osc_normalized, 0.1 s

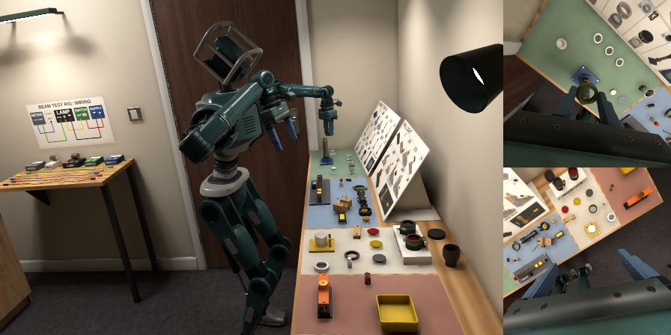R 355 -308 362, 28 -4 -96, -14 -99 0, 110. L 340 476 163, 0 0 -100, 65 -76 0, 38. Base. Camera 726 -1465 723, -38 86 -34, 93 35 -14

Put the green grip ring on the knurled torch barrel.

[0.000, 0.000, 0.000, 0.000, 0.000, 0.000, -1.00, -0.005, -0.004, 0.001, 0.000, 0.000, 0.000, 0.40, 0.000, 0.000, 0.000]
